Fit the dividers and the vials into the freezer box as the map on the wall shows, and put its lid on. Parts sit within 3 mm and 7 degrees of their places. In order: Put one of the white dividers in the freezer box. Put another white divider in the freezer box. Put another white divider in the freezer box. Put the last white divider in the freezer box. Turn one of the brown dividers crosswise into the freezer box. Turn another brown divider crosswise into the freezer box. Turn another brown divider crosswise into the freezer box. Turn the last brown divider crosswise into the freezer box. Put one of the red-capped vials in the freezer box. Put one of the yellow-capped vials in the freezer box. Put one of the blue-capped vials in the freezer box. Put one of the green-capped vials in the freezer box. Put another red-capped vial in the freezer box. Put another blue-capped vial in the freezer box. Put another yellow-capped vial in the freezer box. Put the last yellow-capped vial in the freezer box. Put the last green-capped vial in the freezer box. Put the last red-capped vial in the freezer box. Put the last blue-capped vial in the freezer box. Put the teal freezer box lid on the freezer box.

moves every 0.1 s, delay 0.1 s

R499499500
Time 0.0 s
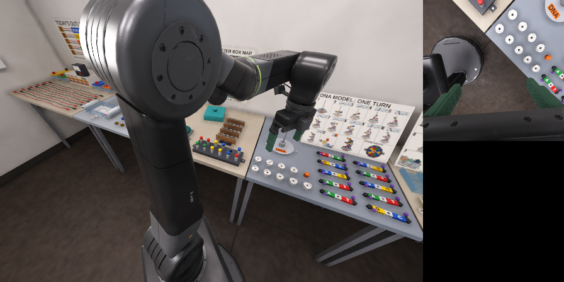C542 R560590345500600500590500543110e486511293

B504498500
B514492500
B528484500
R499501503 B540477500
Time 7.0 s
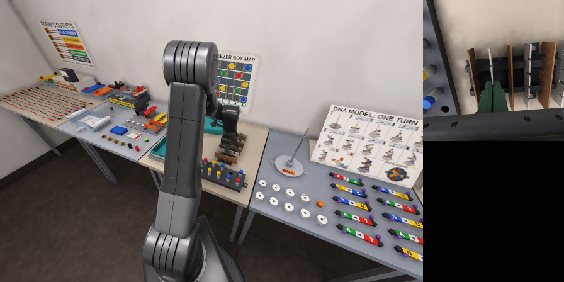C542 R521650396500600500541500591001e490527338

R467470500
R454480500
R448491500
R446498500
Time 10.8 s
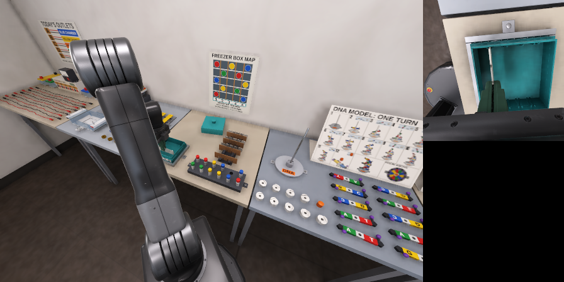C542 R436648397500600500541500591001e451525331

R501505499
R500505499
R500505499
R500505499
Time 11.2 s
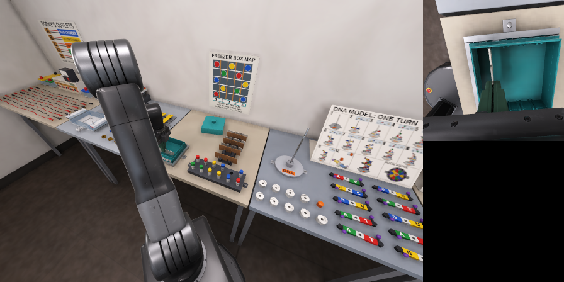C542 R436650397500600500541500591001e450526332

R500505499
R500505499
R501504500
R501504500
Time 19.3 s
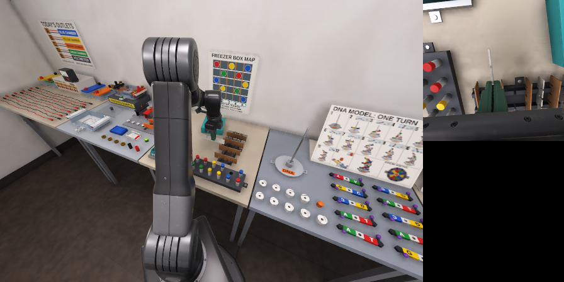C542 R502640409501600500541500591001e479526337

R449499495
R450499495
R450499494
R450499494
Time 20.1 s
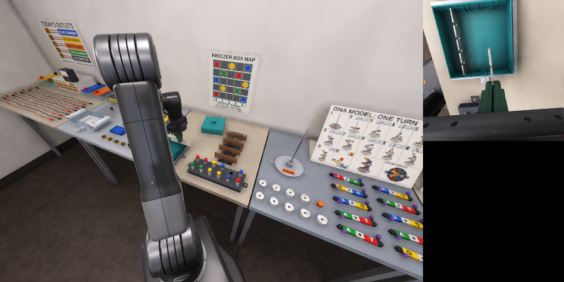C542 R456640404501600500541500591001e460524332

R464505495
R475507496
R488508498
R497508500
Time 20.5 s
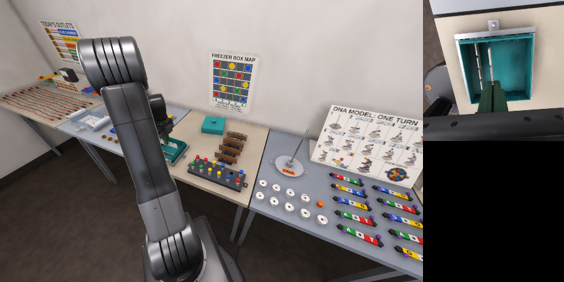C542 R439642403501600500541500591001e453525332

hold
R501501499
hold
hold
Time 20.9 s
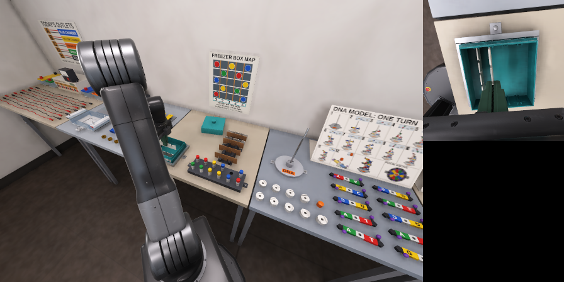C542 R438645403500600500541500591001e452526333

hold
hold
hold
R501500499
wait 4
R500500500501501500500
R500502500
R500504499500501500500
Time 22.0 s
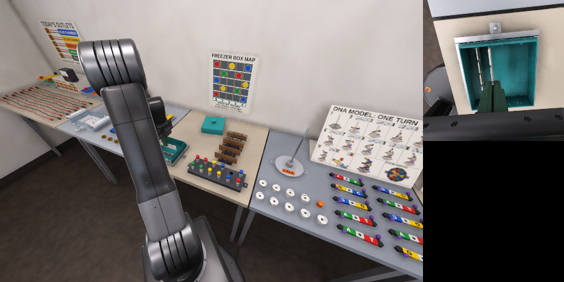C542 R439645403500600500542500591001e452526333

R500505499
R500505500
R501505499
R501505499
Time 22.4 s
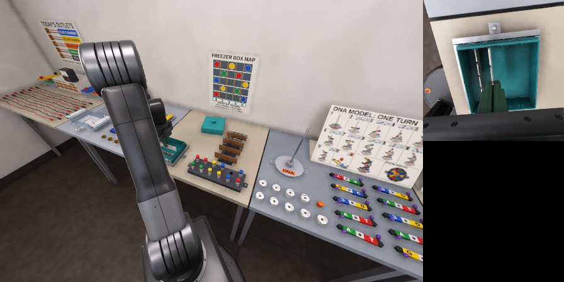C542 R439647403500600500542500591001e451527334

R500504499
R500504500
R500505499
R500505499
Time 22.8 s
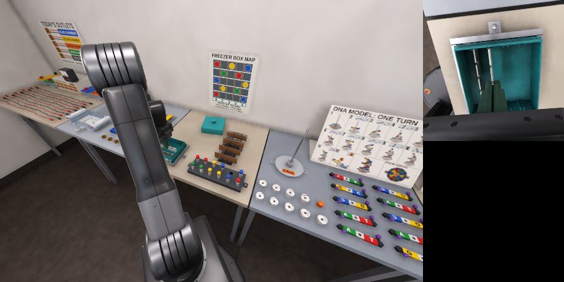C542 R439650403500600500542500591001e451528336

R500505499
R500505499
R500505499
R500504500
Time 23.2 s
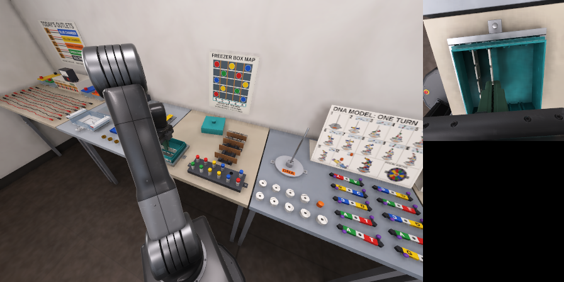C542 R439652403500600500542500591001e450529337

R501504500
R501505499
R500505499
R500505499
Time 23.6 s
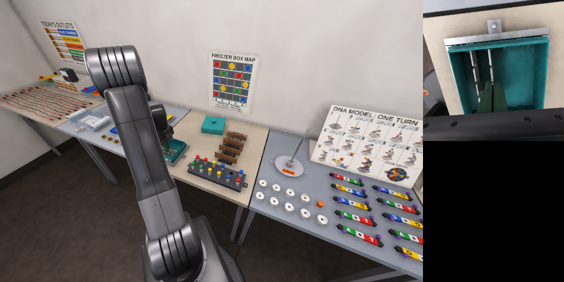C542 R439655403500600500542500591001e450530338

R500505499
R501506499
R500499499
hold
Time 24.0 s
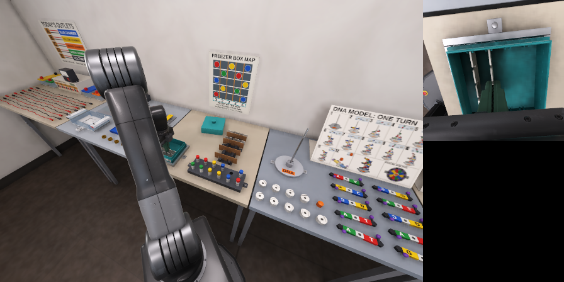C542 R438655403500600500542499591001e449531339

hold
R501500499
hold
hold
R500499499500500500514
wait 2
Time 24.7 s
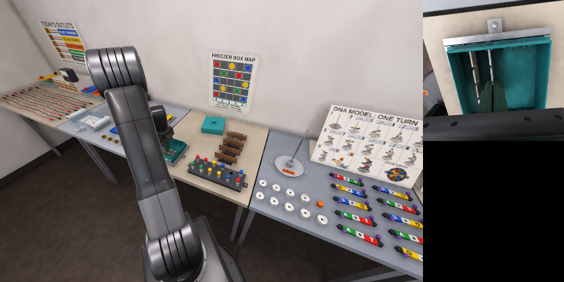C542 R439655403500600500542500591001e450530339

hold
hold
hold
R501495499
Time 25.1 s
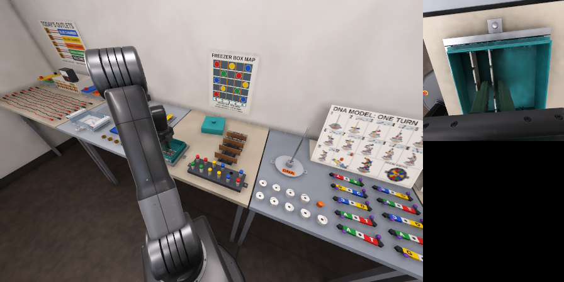C542 R439655403500600500542500591015e450530339

R501482499
R506471500
R522470505
R539478509
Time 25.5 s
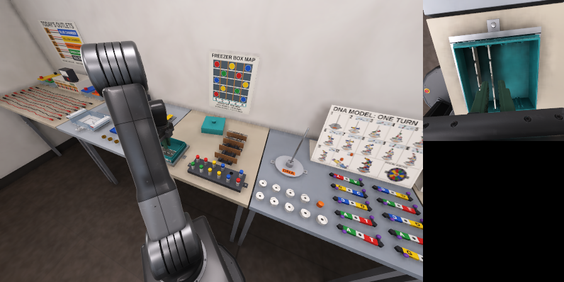C542 R441647403500600500542500591015e452527335

R549488511
R552495511
R553498511500499500500
R553499511
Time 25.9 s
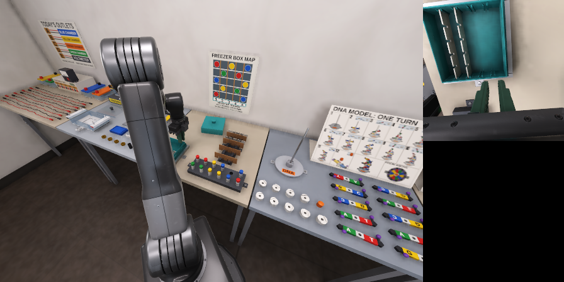C542 R462642408500600500542500591015e461526335

R553500511
R553500511
R553500511
R553499512
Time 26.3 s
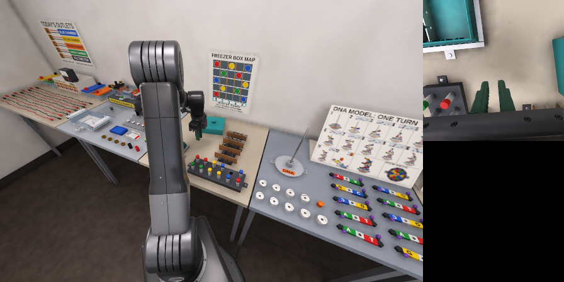C542 R483642413500600500542501591015e471528340

R552499511
R552499511
R553499511
R552500511
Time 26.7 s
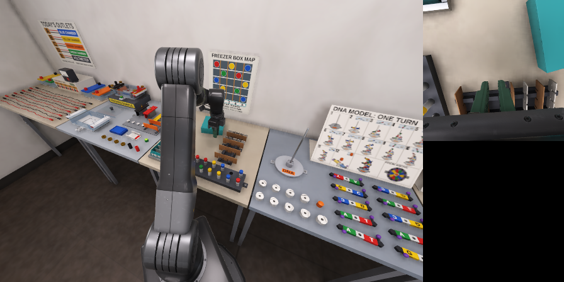C542 R509642419500600500542501591015e482532346

R551501511
R547503510
R537507507501499500500
R524510504
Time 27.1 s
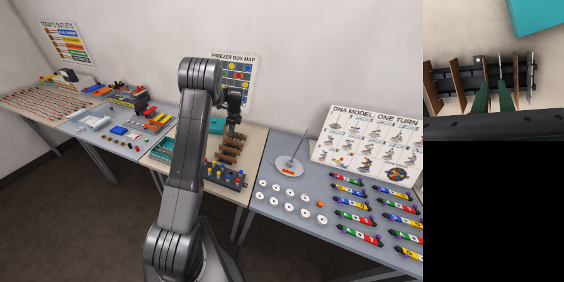C542 R530644424499600500541500591015e493538352

R511509502500500499500
R502507500
hold
hold
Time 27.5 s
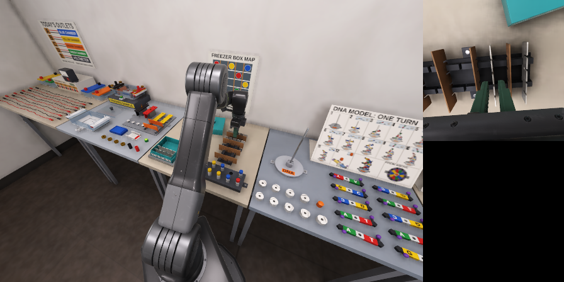C542 R535648425500600500541500591015e497542355

hold
R499499499
hold
hold
R499499499
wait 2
R498503499
R498508499
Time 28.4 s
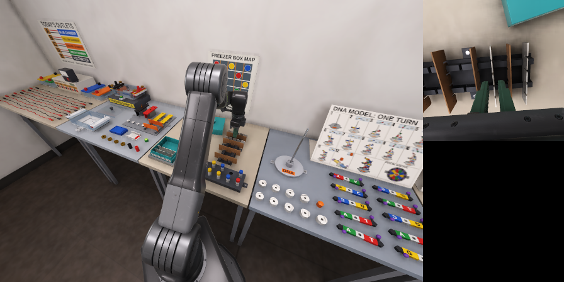C542 R535648426500600500541500591015e497542355

R499514499
R500517498
R500515498
R499510499
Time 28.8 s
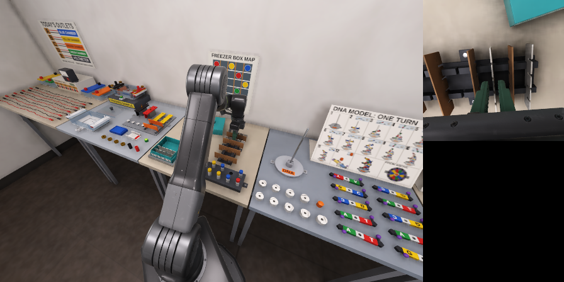C542 R534654425500600500541500591015e497544357

hold
R500500499
R500499499500500500485
hold
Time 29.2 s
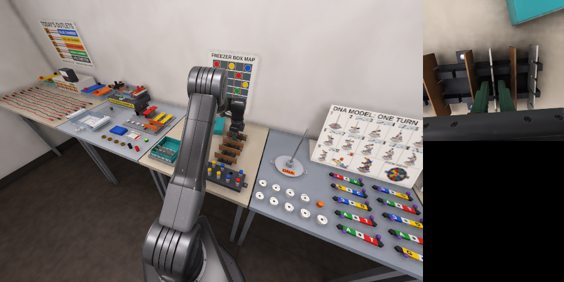C542 R534657425500600500541500591015e498546358

hold
hold
R500498499
R500493499
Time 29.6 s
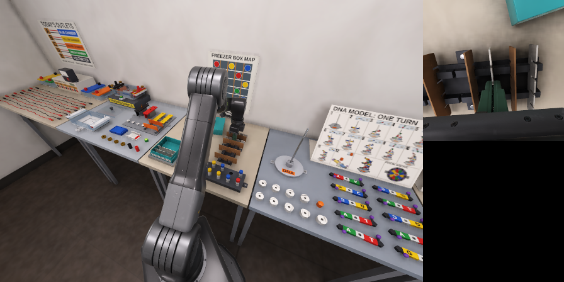C542 R534657426500600500541500591001e498546358

R500487499
R499478498
R496470498
R482469496
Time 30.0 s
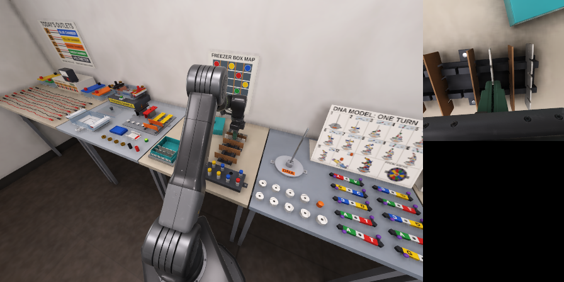C542 R534651425500600500541500591001e497543356

R466474493
R455484490
R450493489
R448498490
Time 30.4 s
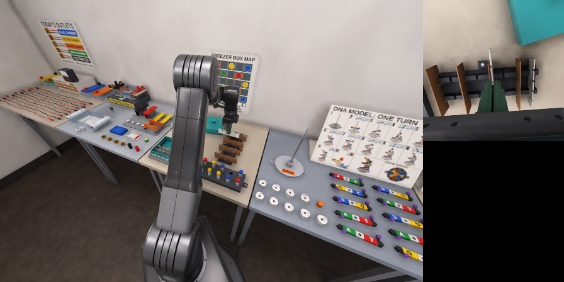C542 R522641423500600500541500591001e489535349

R448499490
R449499490
R449499489
R448499490
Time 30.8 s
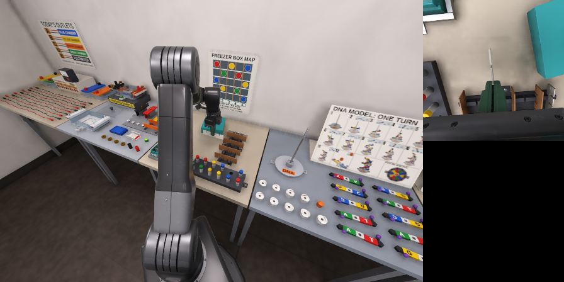C542 R499641419500600500541500591001e479530344

R448499490
R449499489
R449499489
R448499490
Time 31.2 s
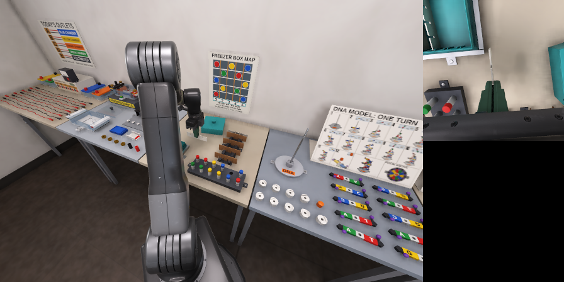C542 R479641416500600500541500591001e468528340

R448500490
R450501490
R453501491
R461503492
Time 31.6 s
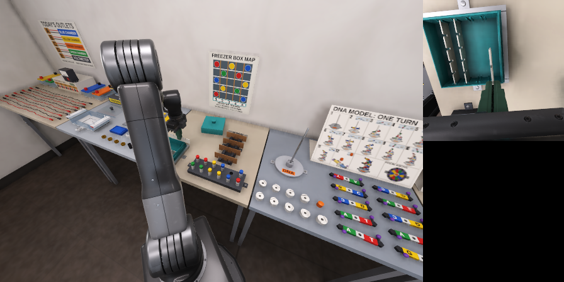C542 R454641411501600500541500591001e459527337

R472505494
R486507497
R496507499
R501504499
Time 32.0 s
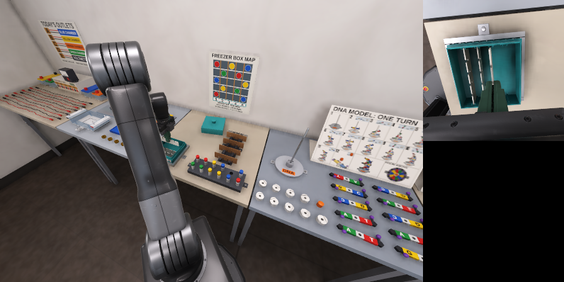C542 R441643409500600500541500591001e453528336

R501501499
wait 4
R501500499
hold
hold
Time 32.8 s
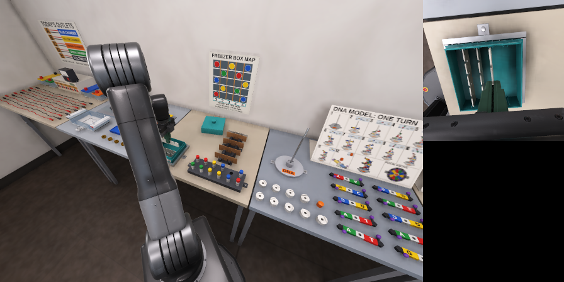C542 R441645409500600500541500591001e453528337

R501499499
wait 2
R500500500
R500501500
R500503499
R500505499
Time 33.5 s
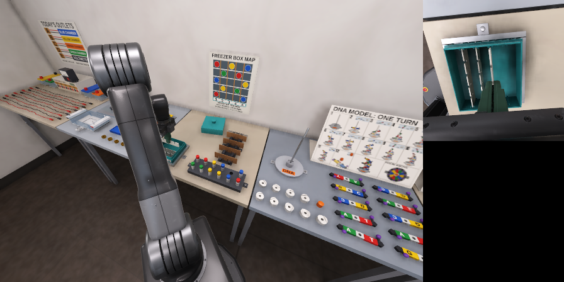C542 R441645409500600500541500591001e453528337

R500505499501500500500
R500505499
R500504499
R500505500
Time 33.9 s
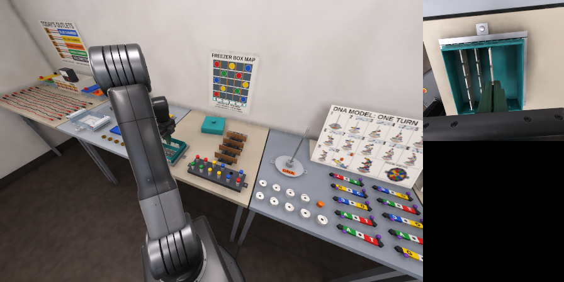C542 R441647409500600500541500591001e452529338

R500505500
R501505499
R501504499
R500504499
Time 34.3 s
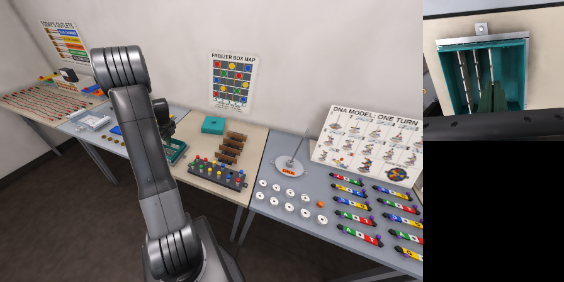C542 R441650409500600500541500591001e452530339

R500505499
R500505499
R500505499
R500505499
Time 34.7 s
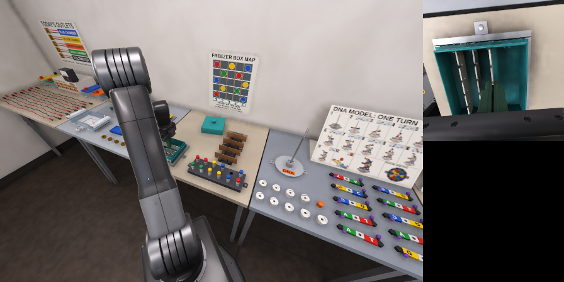C542 R441652409500600500541500591001e451531341

R500505499
R500504499
R500504499
R501505499
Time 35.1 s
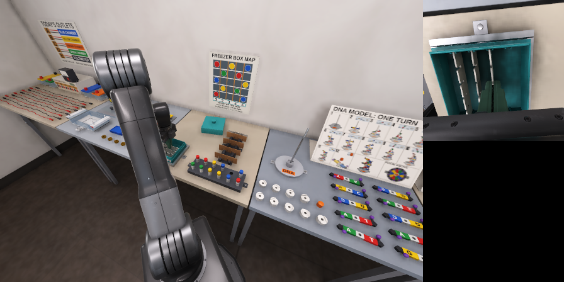C542 R441655409500600500541500591001e451532342

R501505500
R500499499
hold
hold
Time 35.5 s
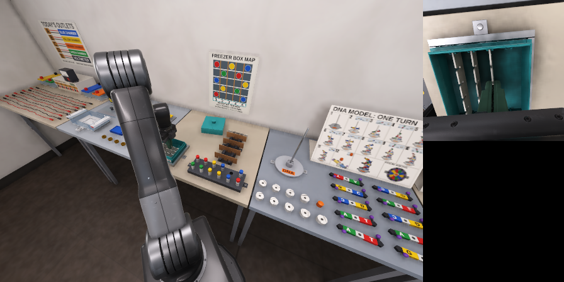C542 R441655409500600500541500591001e451532342

hold
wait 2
R501500500500500500514
hold
hold
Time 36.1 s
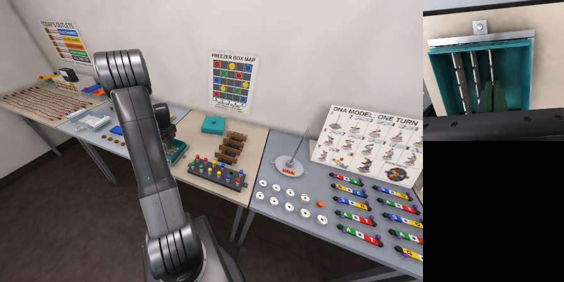C542 R441655409500600500541500591001e451532342

hold
hold
R500499499
R500498499
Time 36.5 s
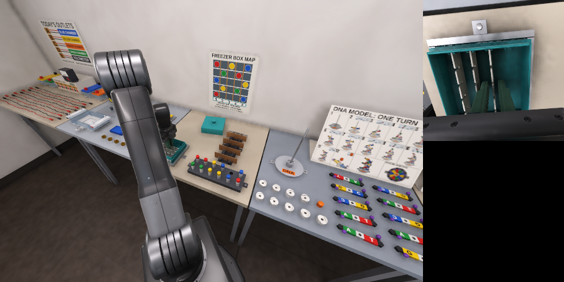C542 R441655409500600500541500591015e451532342

R500488499
R501475499
R513470503
R529473508
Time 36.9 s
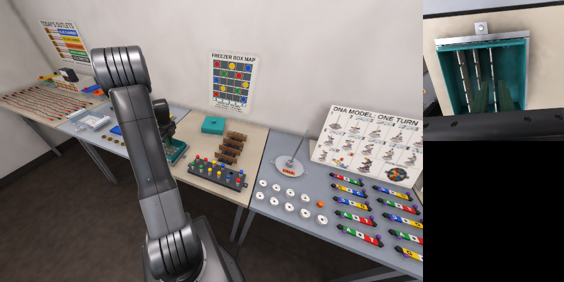C542 R442648409500600500541500591015e452530340

R541482512
R547492514
R549498515
R550500514
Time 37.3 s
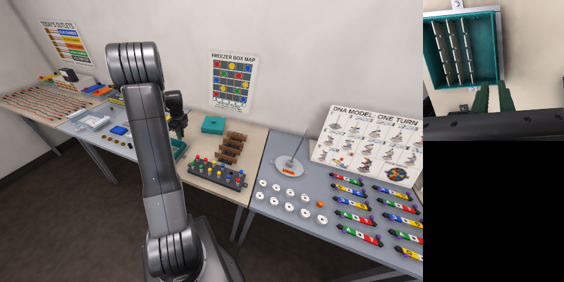C542 R460642415500600500541500591015e460528339

R550499514
R549499514
R549499515
R549499515
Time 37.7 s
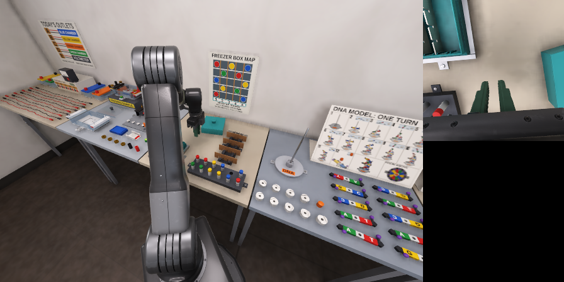C542 R482642422500600500541500591015e470531345

R549499514
R549500514
R549499515
R549499514
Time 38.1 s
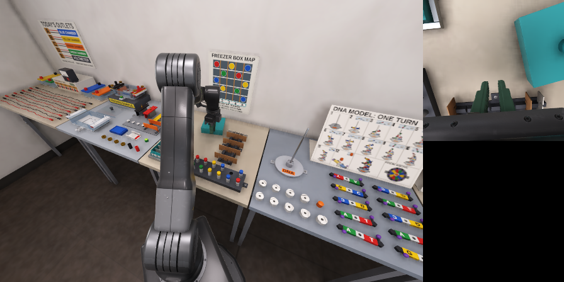C542 R504642428500600500541500591015e480536351

R549499514
R548499514
R547501514
R547502514
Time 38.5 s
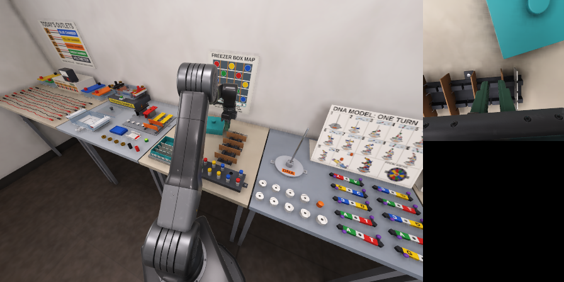C542 R526642435500600500541500591015e491543357

R539505511
R527508507
R514509504
R505509501
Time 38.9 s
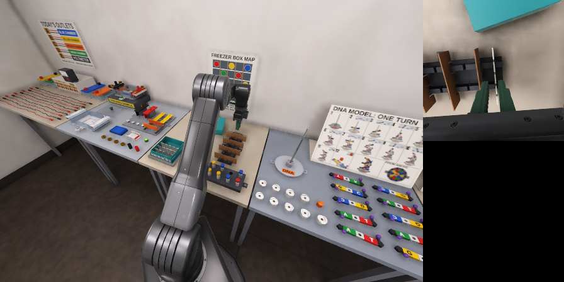C542 R541646440500600500541500591015e500552363

R501505499
hold
R499499499
hold
hold
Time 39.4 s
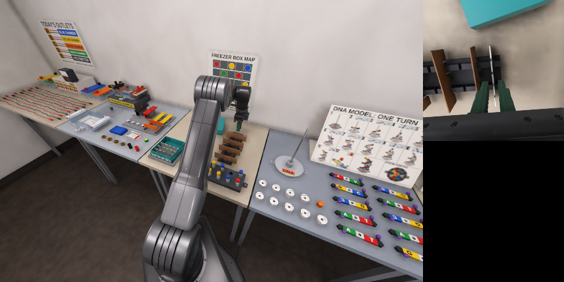C542 R541648440500600500541500591015e501554364

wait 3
R499499498
hold
hold
R499503500
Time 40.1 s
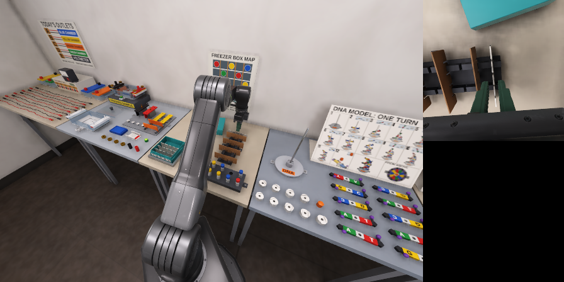C542 R541648440500600500541500591015e501554364

R499508500
R499514499
R499517499
R499515499
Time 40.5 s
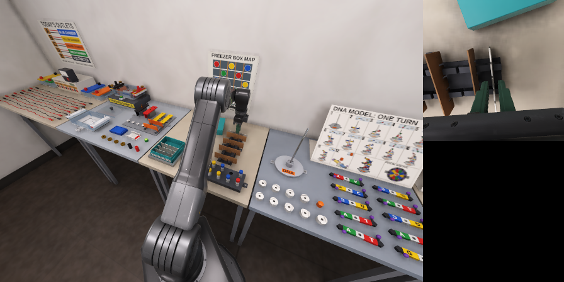C542 R541652440500600500541500591015e501555365

R500510499
R500504498
hold
hold
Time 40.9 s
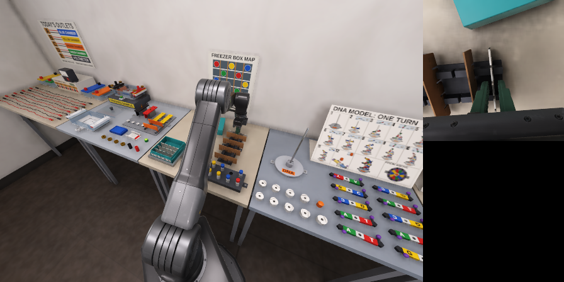C542 R541657440500600500541500591015e501557366

R499499499500500500485
hold
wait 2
R500499499
hold
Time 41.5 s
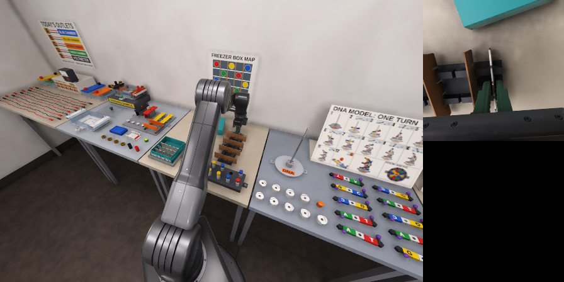C542 R541657440500600500541500591002e501557366

R500498499
R500493499
R500486499
R499477499
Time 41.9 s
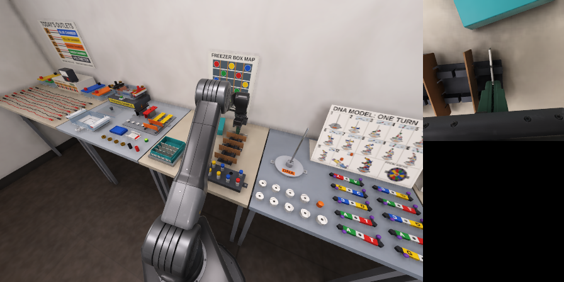C542 R541656440500600500541500591001e501557366

R496470498
R481469494
R464474489
R452484486
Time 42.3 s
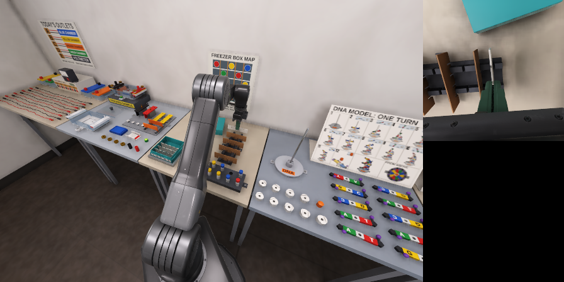C542 R538645439500600500541500591001e498551362

R448493485
R446498485
R446499485
R447499485
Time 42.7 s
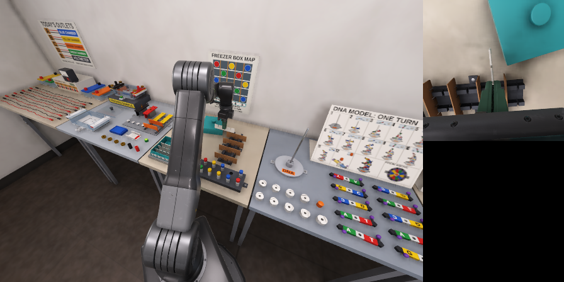C542 R516640434500600500541500591001e487540355

R447499485
R446499485
R446499485
R447499485
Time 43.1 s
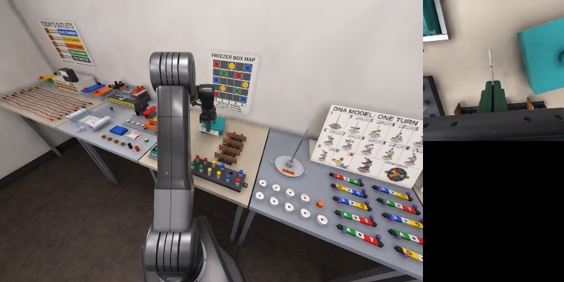C542 R492641427500600500541500591001e475534349

R447499485
R447500485
R447499485
R447500485
